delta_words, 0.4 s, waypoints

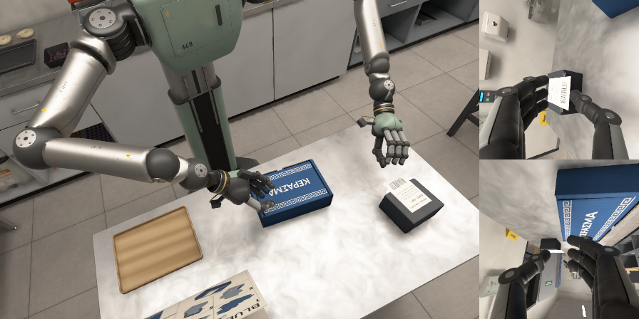R -1 693 386, 71 70 9, -24 12 96, 26, tips 0 -23 145, 23 21 146, 0 21 146, -23 21 146. L 376 742 515, -6 42 -90, -24 87 42, 33, tips 0 26 145, 23 -25 146, 0 -25 147, -23 -24 147. Base. Camera 867, -9 80 60, 99 11 0

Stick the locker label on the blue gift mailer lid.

R down 1 near 1 open 1t500501499i500500500m500500500r500500500 L right 5 down 35 near 10 tipaway 0 close 4t500498500i500501500m500501500r500502500 B500500501
